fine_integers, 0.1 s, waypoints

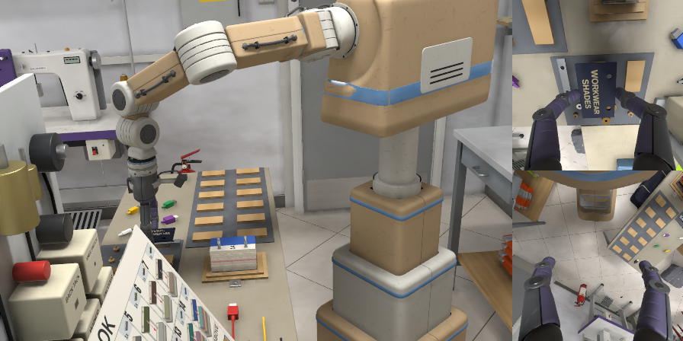R 283 30 528, 0 0 -100, 0 100 0, 126, tips 0 -74 146, 0 74 147. L 150 653 79, 1 0 -100, -82 58 0, 50, tips 0 33 146, 0 -33 146. Base. Camera -804 1058 623, 75 -55 -38, -61 -79 -6
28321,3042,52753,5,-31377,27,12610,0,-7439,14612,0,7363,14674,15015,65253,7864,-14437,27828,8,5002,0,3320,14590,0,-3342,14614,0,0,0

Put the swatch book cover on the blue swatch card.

28361,3103,52720,5,-31395,1,12610,0,-7436,14613,0,7360,14675,8265,59258,11915,-14457,27892,-84,3633,0,1574,14190,0,-837,13997,-2,0,1
